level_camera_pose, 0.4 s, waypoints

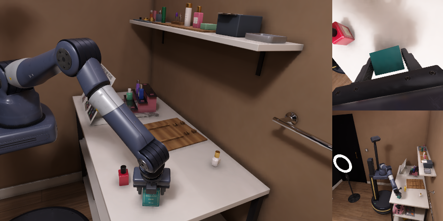R -14 557 600, -1 91 41, 100 0 2, 65. Base. Camera 605, 3 40 92, 100 -7 0
R497639400499591541600500502065 B500500500

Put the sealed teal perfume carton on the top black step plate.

R497639400499591541600500502046
